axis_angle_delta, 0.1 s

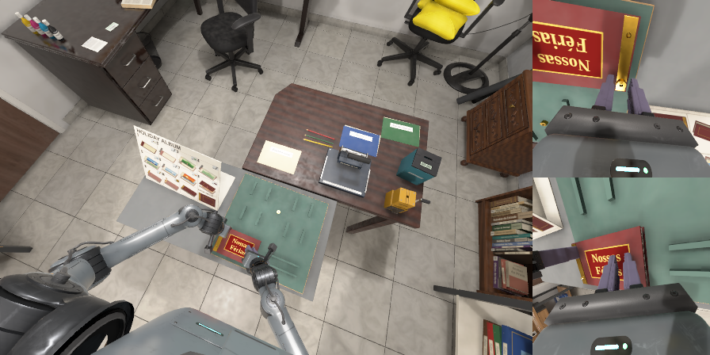R 209 93 53, 32 44 -84, -1 -88 -47, 14. L 243 238 52, 0 0 -100, 7 100 0, 27. Base. Camera 212 20 979, 34 13 -93, 35 -94 0

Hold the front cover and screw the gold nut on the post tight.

right position: 0.0 0.0 -0.3; gripper: 1.4
left position: 0.0 0.0 0.0; rotation: 0.00 0.00 1.00 22.5
base: 0.0 0.0 0.0
